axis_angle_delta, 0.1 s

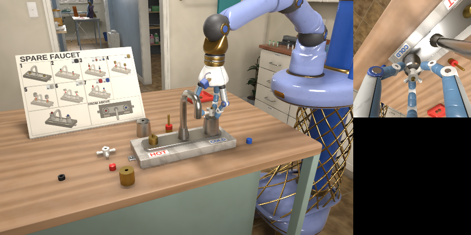R 651 200 959, 1 0 -100, 26 -97 0, 39, tips 0 -26 146, 24 15 146, -24 14 146. Base. Camera 1046 881 1290, -34 -84 -41, -93 38 -1

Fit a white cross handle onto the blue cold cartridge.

position: 0.0 0.0 -0.5; gripper: 2.4; thumb: 0.0 0.7 -0.2; index: -1.2 -0.5 -0.5; middle: 1.2 -0.5 -0.4
base: 0.0 0.0 0.0
